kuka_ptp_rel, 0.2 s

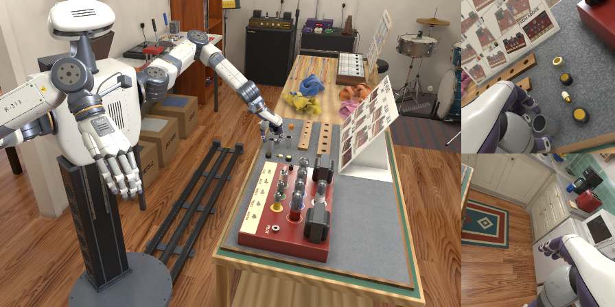R joints 107 45 -72 110 78 -98 62, 524 -166 336, 0 0 -100, 100 0 0, 96, tips 15 -12 123, 21 106 124, 4 106 125, -13 107 122, -28 104 102. L joints 67 119 -90 120 54 -44 64, 321 599 59, 0 -1 -100, -76 -65 0, 22, tips 15 -21 124, 15 -73 126, 7 -43 74, -10 -40 66, -22 -39 59. Torso joints 701. Base. Camera 1146 -461 788, -61 61 -51, 70 71 2

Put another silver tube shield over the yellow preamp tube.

R: PTP_REL {A1 -0.01, A2 -0.08, A3 -0.03, A4 -0.08, A5 -0.03, A6 0.01, A7 -0.01}
L: PTP_REL {A1 -0.01, A2 -0.08, A3 -0.01, A4 -0.09, A5 0.03, A6 0.01, A7 -0.03}
L: GRIP(20.6)
L: SET_thumb({thumb_x -0.1, thumb_y -2.8, thumb_z 0.0})
L: SET_index({index_x 0.0, index_y 2.6, index_z 0.0})
